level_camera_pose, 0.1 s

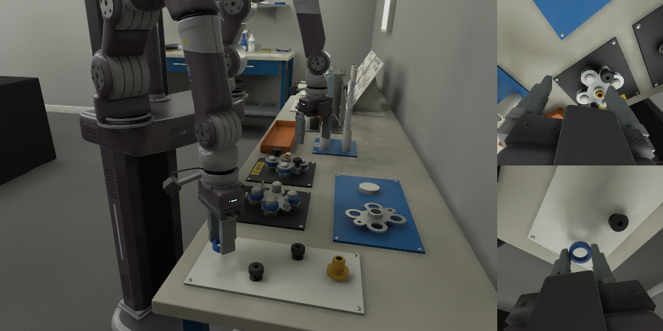R -50 395 596, 0 100 -1, 52 -1 -85, 38. L 201 329 1066, 0 100 1, -85 0 -53, 94. Base. Camera 447, 0 37 93, 100 -1 0
R487599399500600499552499415038 L550582516500600501415500447094 B500500500

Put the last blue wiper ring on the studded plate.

R491591408500600500552500415027 L550582517
